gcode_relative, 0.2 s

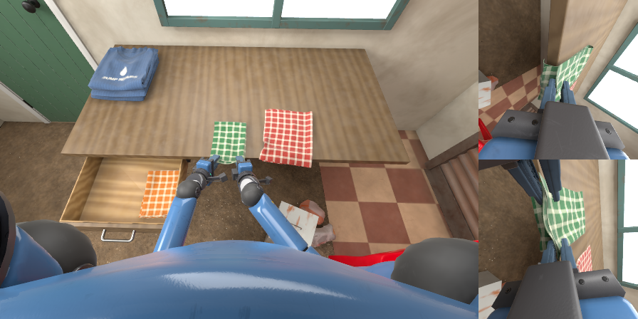R 500 20 828, 83 23 -52, 53 -1 85, 14. L 502 117 826, 81 -27 -52, 53 -1 85, 15. Base. Camera 95 3 1595, 47 2 -88, 4 -100 0

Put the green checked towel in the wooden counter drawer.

T1 G91 G1 X0.0 Y0.0 Z0.0 A0.0 B0.0 C0.0 S20.5
T2 G91 G1 X0.0 Y0.0 Z0.0 A0.0 B0.0 C0.0 S20.7
